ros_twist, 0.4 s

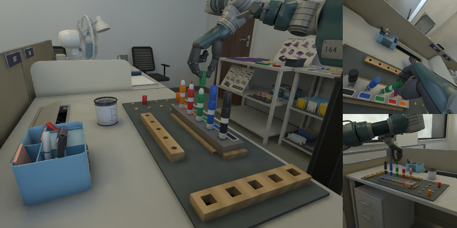R 500 -133 199, 0 0 -100, 97 -24 0, 12, tips 15 36 125, 22 63 124, 3 63 123, -10 40 66, -21 39 59. Base. Camera 840 393 304, -38 -85 -36, -92 40 3

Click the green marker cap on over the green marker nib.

twist: {linear: {x: 0.003, y: 0.000, z: -0.035}, angular: {x: 0.00, y: 0.01, z: 0.00}}
gripper: {position: 0.000}
thumb: {thumb_x: 0.000, thumb_y: 0.000, thumb_z: 0.000}
index: {index_x: 0.000, index_y: 0.000, index_z: 0.000}
middle: {middle_x: 0.000, middle_y: 0.000, middle_z: 0.000}
ring: {ring_x: 0.000, ring_y: 0.000, ring_z: 0.000}
little: {little_x: 0.000, little_y: 0.000, little_z: 0.000}
cmd_vel: {linear: {x: 0.000, y: 0.000}, angular: {z: 0.000}}
